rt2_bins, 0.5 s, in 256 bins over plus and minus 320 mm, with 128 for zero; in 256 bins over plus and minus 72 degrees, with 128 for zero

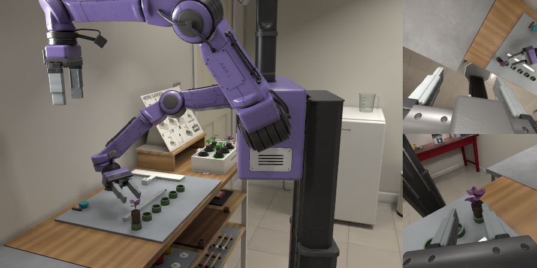R 485 -59 103, -65 67 -37, 72 70 0, 44. L 544 220 484, 0 0 -100, 0 -100 0, 94. Base. Camera 154 1105 613, 7 -97 -24, -100 -7 -1

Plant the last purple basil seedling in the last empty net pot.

0 128 129 127 128 129 127 136 128 128 128 128 128 128 0 128 128 128
